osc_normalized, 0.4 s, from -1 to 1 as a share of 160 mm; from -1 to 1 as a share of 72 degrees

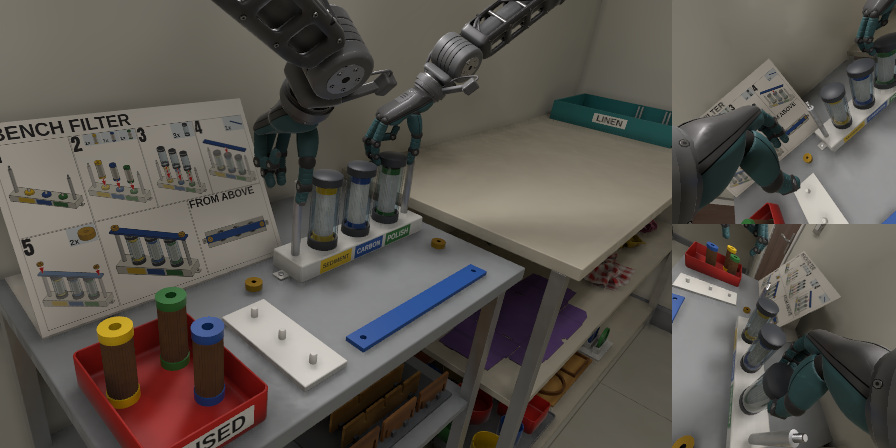R 261 -152 171, 1 -1 -100, 53 85 0, 53, tips 15 12 125, 24 80 125, 6 80 126, -10 40 66. L 175 193 217, 0 -1 -100, -98 18 0, 54, tips 15 -12 124, 24 -81 125, 6 -81 125, -10 -40 66. Base. Camera -324 630 487, 61 -66 -44, -70 -71 9

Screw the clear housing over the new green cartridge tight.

[-0.003, 0.005, -0.001, -0.001, -0.001, -0.055, 0.29, 0.020, 0.245, -0.081, -0.008, -0.115, -0.027, -0.003, -0.117, -0.043, 0.000, -0.001, -0.016, 0.000, 0.000, 0.000, 0.000, 0.000, 0.000, -0.13, 0.000, 0.000, 0.000, 0.000, 0.000, 0.000, 0.000, 0.000, 0.000, 0.000, 0.000, 0.000, 0.000, 0.000, 0.000]
